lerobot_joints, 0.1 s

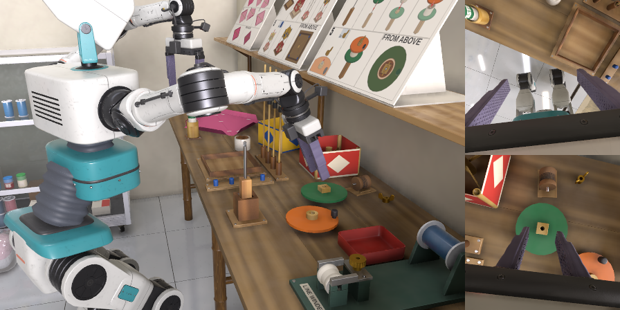R joints 29 111 -31 112 -88 66 -137, 399 -544 81, 34 -18 -93, -47 -88 0, 50. L joints 126 3 -89 80 -55 98 -100, 369 -48 236, 0 0 -100, 0 -100 0, 128. Torso joints 211. Base. Camera -512 -1135 514, 66 67 -34, 70 -71 -2
{"right_j1.pos": 29.3, "right_j2.pos": 110.9, "right_j3.pos": -31.5, "right_j4.pos": 112.4, "right_j5.pos": -88.4, "right_j6.pos": 65.8, "right_j7.pos": -137.0, "right_grip.pos": 39, "left_j1.pos": 126.2, "left_j2.pos": 3.4, "left_j3.pos": -89.2, "left_j4.pos": 80.1, "left_j5.pos": -54.6, "left_j6.pos": 98.5, "left_j7.pos": -100.3, "left_grip.pos": 100, "t1.pos": 211.2, "forward.pos": 0.0, "left.pos": 0.0, "turn_left.pos": 0.0}

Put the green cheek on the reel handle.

{"right_j1.pos": 28.4, "right_j2.pos": 109.8, "right_j3.pos": -32.1, "right_j4.pos": 111.7, "right_j5.pos": -89.7, "right_j6.pos": 64.7, "right_j7.pos": -136.8, "right_grip.pos": 39, "left_j1.pos": 126.2, "left_j2.pos": 3.4, "left_j3.pos": -89.2, "left_j4.pos": 80.1, "left_j5.pos": -54.6, "left_j6.pos": 98.5, "left_j7.pos": -100.3, "left_grip.pos": 100, "t1.pos": 211.2, "forward.pos": -0.1, "left.pos": 0.0, "turn_left.pos": 0.0}
